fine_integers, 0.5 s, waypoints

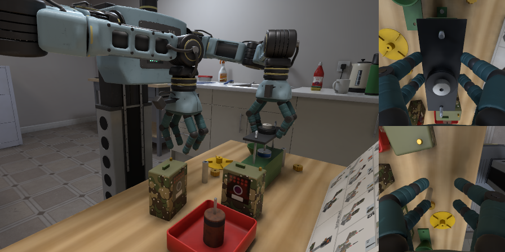R 357 -171 115, 0 0 -100, -100 1 0, 34, tips 19 -25 131, 19 25 131, -19 25 131, -19 -26 131. L 503 21 141, 0 0 -100, 100 -1 0, 49, tips 18 32 131, 19 -33 131, -19 -33 131, -19 32 131. Base. Camera 693 -576 298, -60 76 -25, 78 62 2
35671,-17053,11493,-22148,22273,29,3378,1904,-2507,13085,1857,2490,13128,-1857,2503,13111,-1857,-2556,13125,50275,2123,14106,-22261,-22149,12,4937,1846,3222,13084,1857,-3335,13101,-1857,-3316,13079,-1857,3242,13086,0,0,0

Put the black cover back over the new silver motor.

35674,-17046,11491,-22153,22277,22,3375,1908,-2504,13088,1857,2485,13133,-1857,2497,13117,-1857,-2626,13125,50227,2123,9242,-22277,-22170,5,3445,1847,907,12542,1857,399,11769,-1857,368,11690,-1857,-334,11789,-14,-7,0
